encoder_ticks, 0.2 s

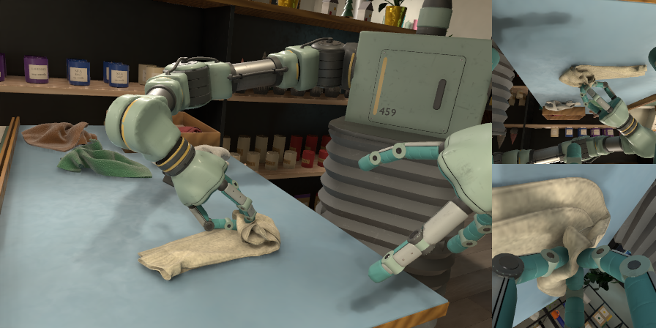R joints 76 38 -84 69 -95 122 31, 464 -187 45, -56 50 -67, -50 44 74, 7, tips 0 -13 145, 9 6 144, -8 6 144. L joints 92 25 -88 63 -84 104 7, 556 66 152, -30 -57 -77, 94 -6 -32, 142, tips 0 82 147, 71 -41 147, -71 -41 147. Torso joints 285. Base. Camera 996 91 320, -85 -45 -28, -50 86 10
2917,2481,1091,2831,962,3437,2403,7,0,-13,145,9,6,144,-8,6,144,3090,2337,1051,2765,1095,3234,2128,142,0,82,147,71,-41,147,-71,-41,147,285,0,0,2048

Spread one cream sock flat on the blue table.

2934,2481,1080,2858,928,3418,2416,0,0,-6,141,2,1,139,1,0,139,3090,2337,1051,2765,1095,3234,2127,142,0,82,147,71,-41,147,-71,-41,147,285,0,0,2048
